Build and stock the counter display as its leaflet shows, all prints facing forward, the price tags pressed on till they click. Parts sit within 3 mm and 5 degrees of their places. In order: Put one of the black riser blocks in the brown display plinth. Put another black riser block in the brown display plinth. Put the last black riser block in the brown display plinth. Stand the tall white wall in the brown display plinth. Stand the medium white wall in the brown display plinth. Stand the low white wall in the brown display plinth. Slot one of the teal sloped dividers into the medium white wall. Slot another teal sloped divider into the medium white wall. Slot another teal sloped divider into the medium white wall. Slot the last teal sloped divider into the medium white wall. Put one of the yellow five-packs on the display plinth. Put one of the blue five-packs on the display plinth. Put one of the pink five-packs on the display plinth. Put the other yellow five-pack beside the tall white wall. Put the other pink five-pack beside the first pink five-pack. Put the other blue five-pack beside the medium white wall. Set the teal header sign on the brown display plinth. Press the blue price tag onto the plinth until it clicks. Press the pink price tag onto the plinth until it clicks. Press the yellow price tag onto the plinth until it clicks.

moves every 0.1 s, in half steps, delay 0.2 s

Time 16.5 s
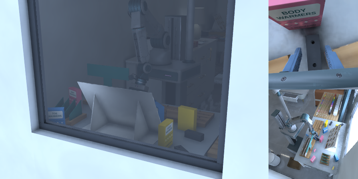C518 R500673722472590468425500566049e508534755

R492526490502500500500
R485542483
R485544483
R488532489
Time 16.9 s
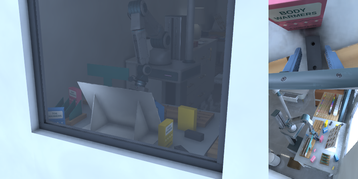C518 R499677721471590468425500566049e508536754

R495516495
hold
hold
R500500500500500500479
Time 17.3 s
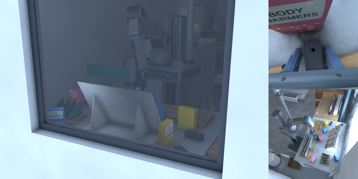C518 R497683719471590469425499566049e505543750

hold
hold
hold
hold
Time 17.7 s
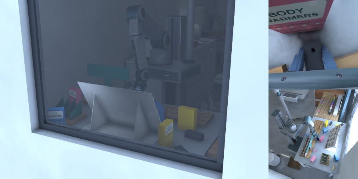C518 R497683719471590469425499566034e505543750

R500498500500500500494
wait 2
R500496500500498500492
R506480499500494500500
R517464498500486500500
R540456494500464500500
R561460491500444500500
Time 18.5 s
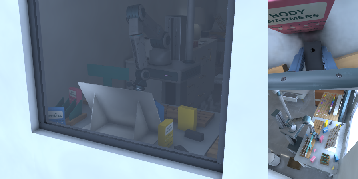C518 R498681718472590468424499565033e506542751

R570466491500432500500
R569472492500426498500
R565476494500424498500
R565478494500424498500
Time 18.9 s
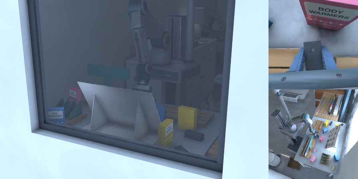C518 R509673717485590460406499534033e508534756

R565480494500426498500
R564482496500426498500
R566484498498424500500
R568486498498424500500
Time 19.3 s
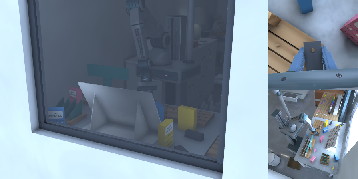C518 R523668715508591459402499479033e505531761

R572494497500426498500
R572504499500430498500
R555522500500444500500
R537534500500462500500
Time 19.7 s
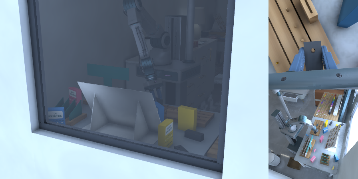C518 R538665715528591469428499430033e500532763

R520526500500482498500
R508508500500494500500
hold
hold
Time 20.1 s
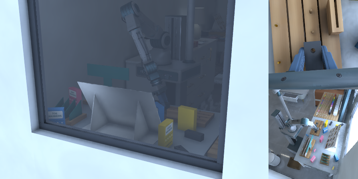C518 R547671715537591480453499412033e497541758

R498510500
R496518499
R498520500
R498518500500502502500
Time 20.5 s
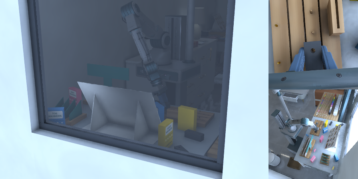C518 R547671715536591480453499412033e498541757

R500518500
R500516500
R500510500
hold
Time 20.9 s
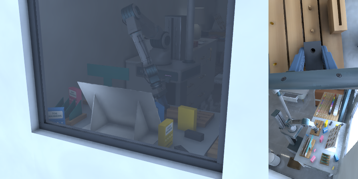C518 R546676715535591479452498412033e498544754

hold
R500500500500500500511
hold
hold
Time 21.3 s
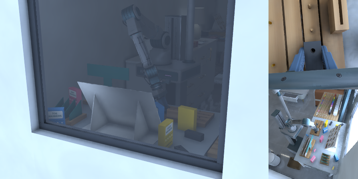C518 R546677715535591479452498412033e499545754

hold
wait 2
R490478506
R482454508500502500500
R480434500500514502500
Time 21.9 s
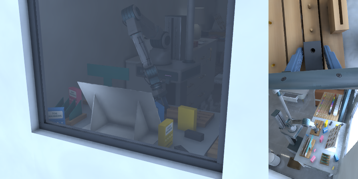C518 R546677715535591479452499412044e499545754

R485428486503530505500
R489432467507552508500
R490444453510570508515
R489454446512576509500
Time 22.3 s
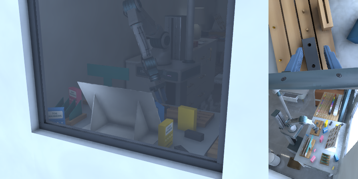C518 R542663714530592475439498421044e501533761

R489460446512578509500
R490464451513578507500
R492468451513578505500
R492470451516578503500
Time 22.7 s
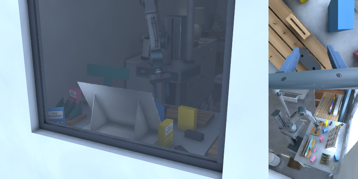C518 R540653703509596472406499465059e526521761

R492472451516578499500e602512483
R492472451515578497500e582522479
R495472448513578497500e560528476
R496470444513578495500e543534470
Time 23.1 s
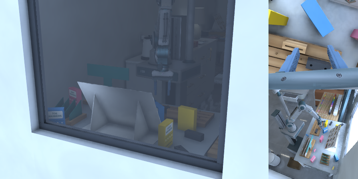C518 R539646692496598482402500522059e549520758

R495470440512574492500e530538468
R497470440508558491500
R497476448506540493500
R496484471503522497500
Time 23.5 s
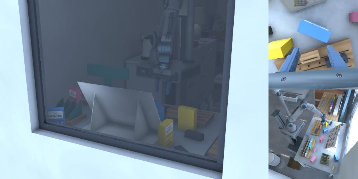C518 R538640680494600494429500570059e559527752

R498494489
hold
hold
B499500500
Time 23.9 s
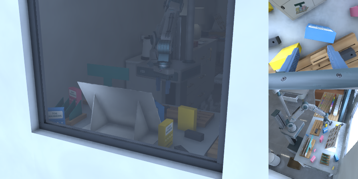C518 R538637675496600497439500579059e560531749

B490500500
B475500500
R503498505 B461500500
B456500501
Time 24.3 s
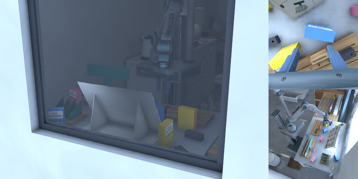C518 R539637676496600497439500579059e560531750

B462500501
B476500501
B493500503
R497502497500500500500 B506500512
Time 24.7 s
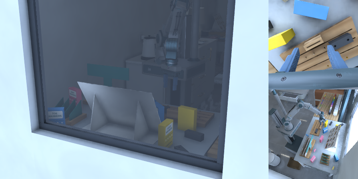C518 R550637691496600496439500579059e570531763

B515500528
R502500498 B521501545
B526501559
B530502566
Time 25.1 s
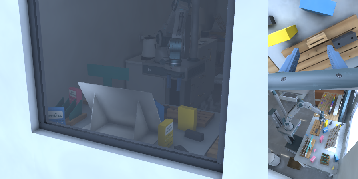C518 R556637687496600496435500576059e573531763

R500502500 B533502570
R502500500 B534502572
B532502569
B529502562
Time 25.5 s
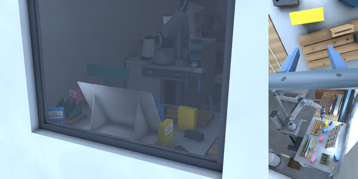C518 R582637677497600495421500561059e583531755

B524501551
R498500500 B517501537
R496500499 B510501522
B506500505
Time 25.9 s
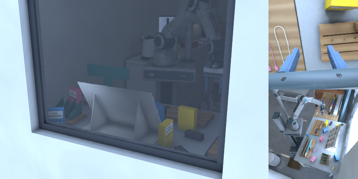C518 R606637672497600495412500547059e594531749

R496498501 B510500485
B520500466
R495502495 B531499450
R495504495 B540498438
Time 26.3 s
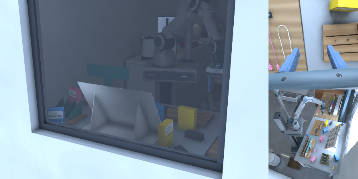C518 R605636669497600494411500546059e596531746

B544497432
R496500499 B543497434
B537498443
R502498502 B529499457
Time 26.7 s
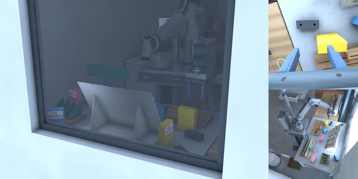C518 R572637645497600495421500562059e578531726

B518499474
R505498503
R505498503
hold
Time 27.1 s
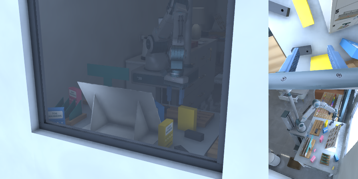C518 R549637634496600496429500570059e561531711

hold
hold
hold
hold
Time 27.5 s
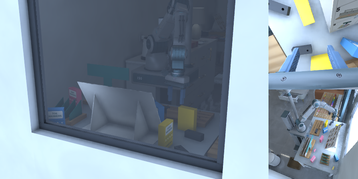C518 R550637635496600496428500570059e562531711

hold
R500508482502512498500
R500518463505528495500
R502528443506548491500
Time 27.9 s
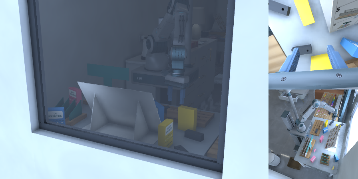C518 R550637634496600496429500570059e562531711

R507532432506566489500
R509534432505576487500
R510534435503578484500
R507532438500580482500
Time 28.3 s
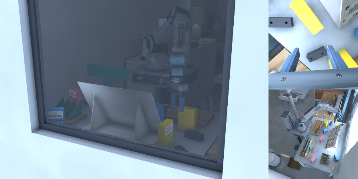C518 R551643622502600501462500592059e561544702

R507532440498580481500
R506534442496580483500
R508538442495580485500
R506540442491580486500
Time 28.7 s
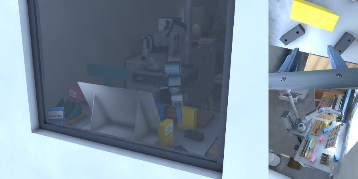C518 R553650609515599496519501598059e557559693

R504546444489580485500
R502554445488580487500
R500562451488576491500
R500564463487562493500
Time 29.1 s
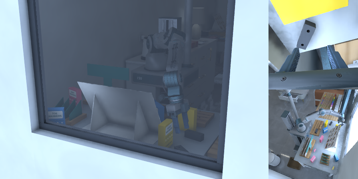C518 R554659597519596481571500571059e555570690

R499560477489544496500
R498538489494522499500
hold
hold
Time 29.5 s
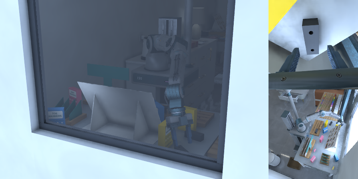C518 R555673590513594468593500538059e558580689

hold
hold
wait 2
R500498500500502500500
hold
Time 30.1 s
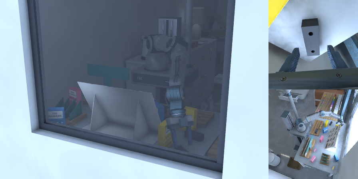C518 R555673590513594467593500537059e558581689

hold
hold
R498522502
R496544501
R496548501500498502500
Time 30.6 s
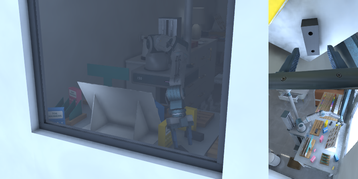C518 R555673590512594467593500536059e558581689

R498532500
R500516500500500500500
hold
hold
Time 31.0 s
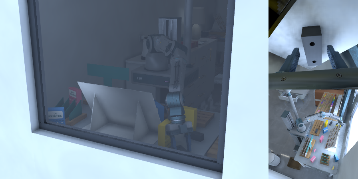C518 R554681590512594467593501537059e557587688

R500498502500500500469
hold
R500500500
hold
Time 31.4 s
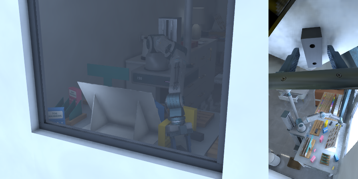C518 R554682590512594467593501537048e557588688

hold
R500500500500500500494
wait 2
R500474502500500500492
R501444504500494500500e511454504
R504408511498474500500e506422510
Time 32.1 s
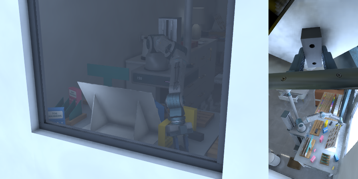C518 R554682590512594467593501537033e557588688

R507390524500450500500
R509384543500432500500
R511392562502422500500
R514408579502418500500
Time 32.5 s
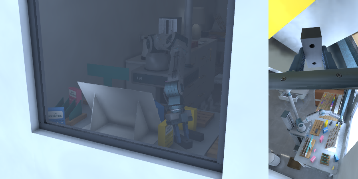C518 R555665593517594469585502553033e558573690

R513428589502416500500
R514448597502418498500
R511462601502418498500
R510474603502416500500
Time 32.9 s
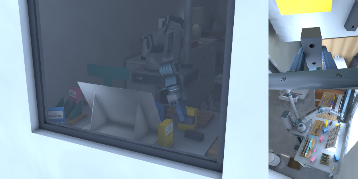C518 R557646608530594484542502591033e553552696

R510484605502416500500
R509490602502418500500
R507492602502418500500e507464526
R505492599502418500500e513464527
